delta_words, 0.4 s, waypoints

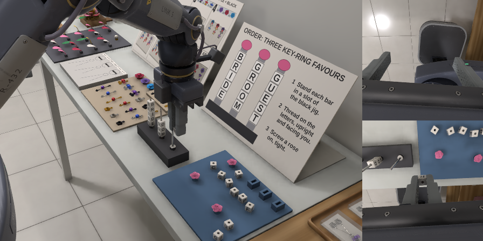R -6 486 698, 0 100 0, 55 0 -84, 13. L -341 385 802, 0 100 0, 42 0 -91, 110. Base. Camera 615, 0 56 83, 100 0 0

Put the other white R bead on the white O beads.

R left 40 up 19 away 102 tipaway 0 close 6 L away 1 B500500500
